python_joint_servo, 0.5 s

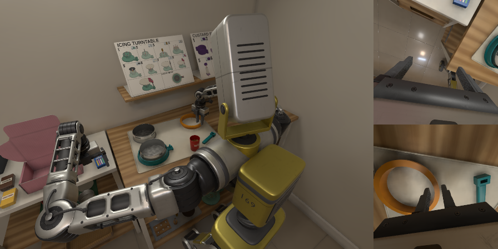R joints 100 38 -122 72 -73 68 -69, 538 -281 50, 0 0 -100, -99 -13 0, 28. L joints 71 67 -57 93 84 -106 23, 440 400 163, 0 0 -100, 0 -100 0, 110. Torso joints 394. Base. Camera -177 374 725, 65 -49 -58, -62 -79 -2
right.servo_j([1.750, 0.669, -2.138, 1.261, -1.275, 1.188, -1.207])
right.gripper.move(0.028)
left.servo_j([1.241, 1.172, -0.994, 1.626, 1.457, -1.849, 0.404])
left.gripper.move(0.110)
torso.move(0.394)
base.move(0.000, 0.000, 0.000)

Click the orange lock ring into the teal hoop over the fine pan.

right.servo_j([1.718, 0.664, -2.138, 1.250, -1.288, 1.163, -1.207])
